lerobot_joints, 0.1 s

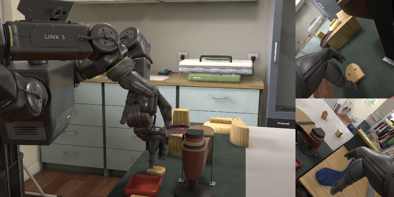R joints 15 119 4 129 101 -59 42, 409 -319 1119, 0 0 -100, 100 0 0, 81, tips 13 -11 103, 20 89 104, 5 90 105, -8 34 56, -18 33 50. L joints 120 -10 -130 101 105 -81 162, 426 4 899, 0 2 -100, -39 -92 -2, 68, tips 13 1 105, 20 -80 105, 5 -80 105, -8 -34 56, -18 -33 50. Torso joints 678. Base. Camera 462 -1117 1329, -6 98 -19, 100 6 0
{"right_j1.pos": 15.4, "right_j2.pos": 118.9, "right_j3.pos": 4.2, "right_j4.pos": 128.6, "right_j5.pos": 100.8, "right_j6.pos": -58.6, "right_j7.pos": 42.3, "right_grip.pos": 100, "right_thumb_x.pos": 12.7, "right_thumb_y.pos": -10.6, "right_thumb_z.pos": 103.2, "right_index_x.pos": 19.7, "right_index_y.pos": 88.9, "right_index_z.pos": 104.3, "right_middle_x.pos": 5.2, "right_middle_y.pos": 89.6, "right_middle_z.pos": 105.3, "right_ring_x.pos": -8.3, "right_ring_y.pos": 33.6, "right_ring_z.pos": 55.7, "right_little_x.pos": -17.8, "right_little_y.pos": 32.6, "right_little_z.pos": 50.3, "left_j1.pos": 119.6, "left_j2.pos": -10.2, "left_j3.pos": -129.8, "left_j4.pos": 100.8, "left_j5.pos": 104.9, "left_j6.pos": -80.8, "left_j7.pos": 161.8, "left_grip.pos": 84, "left_thumb_x.pos": 12.6, "left_thumb_y.pos": 0.6, "left_thumb_z.pos": 104.8, "left_index_x.pos": 19.6, "left_index_y.pos": -79.6, "left_index_z.pos": 105.5, "left_middle_x.pos": 5.2, "left_middle_y.pos": -79.7, "left_middle_z.pos": 105.2, "left_ring_x.pos": -8.5, "left_ring_y.pos": -34.0, "left_ring_z.pos": 55.9, "left_little_x.pos": -18.0, "left_little_y.pos": -32.9, "left_little_z.pos": 50.2, "t1.pos": 678.4, "forward.pos": 0.0, "left.pos": 0.0, "turn_left.pos": 0.0}

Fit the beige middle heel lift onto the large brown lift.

{"right_j1.pos": 15.6, "right_j2.pos": 118.8, "right_j3.pos": 4.0, "right_j4.pos": 128.7, "right_j5.pos": 100.7, "right_j6.pos": -58.7, "right_j7.pos": 42.3, "right_grip.pos": 100, "right_thumb_x.pos": 12.5, "right_thumb_y.pos": -10.3, "right_thumb_z.pos": 103.3, "right_index_x.pos": 19.8, "right_index_y.pos": 89.0, "right_index_z.pos": 104.3, "right_middle_x.pos": 5.3, "right_middle_y.pos": 89.6, "right_middle_z.pos": 105.3, "right_ring_x.pos": -8.2, "right_ring_y.pos": 34.2, "right_ring_z.pos": 56.0, "right_little_x.pos": -17.7, "right_little_y.pos": 32.4, "right_little_z.pos": 50.6, "left_j1.pos": 116.4, "left_j2.pos": -10.9, "left_j3.pos": -131.3, "left_j4.pos": 100.0, "left_j5.pos": 102.3, "left_j6.pos": -80.1, "left_j7.pos": 163.6, "left_grip.pos": 84, "left_thumb_x.pos": 12.8, "left_thumb_y.pos": 0.4, "left_thumb_z.pos": 104.6, "left_index_x.pos": 19.5, "left_index_y.pos": -79.8, "left_index_z.pos": 105.5, "left_middle_x.pos": 5.2, "left_middle_y.pos": -79.6, "left_middle_z.pos": 105.3, "left_ring_x.pos": -8.6, "left_ring_y.pos": -34.4, "left_ring_z.pos": 55.9, "left_little_x.pos": -17.3, "left_little_y.pos": -32.4, "left_little_z.pos": 49.8, "t1.pos": 678.9, "forward.pos": -0.1, "left.pos": 0.2, "turn_left.pos": 0.0}
